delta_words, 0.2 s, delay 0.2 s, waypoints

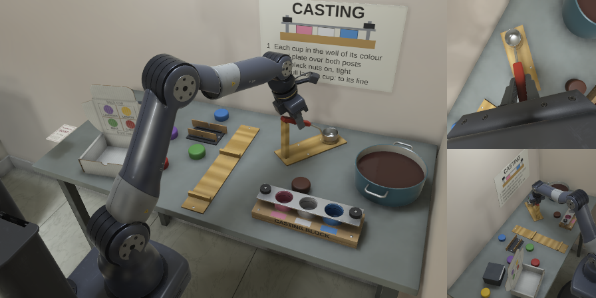R 155 704 977, 30 94 14, 39 1 -92, 19. Base. Camera 824, -6 62 78, 99 10 0

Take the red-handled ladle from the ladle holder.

R right 10 up 45 near 18 tipaway 0 close 12 B500500500
